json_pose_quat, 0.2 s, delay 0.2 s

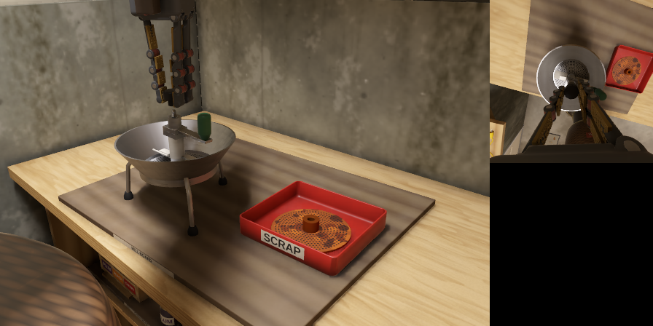R 569 85 226, 2 -1 -100, -5 -100 1, 29. Camera -39 -300 405, 84 35 -40, 38 -93 -2
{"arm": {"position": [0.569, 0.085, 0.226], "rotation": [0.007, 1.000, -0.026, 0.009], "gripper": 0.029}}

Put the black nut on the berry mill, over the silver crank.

{"arm": {"position": [0.569, 0.084, 0.215], "rotation": [0.003, 1.000, -0.013, 0.001], "gripper": 0.018}}
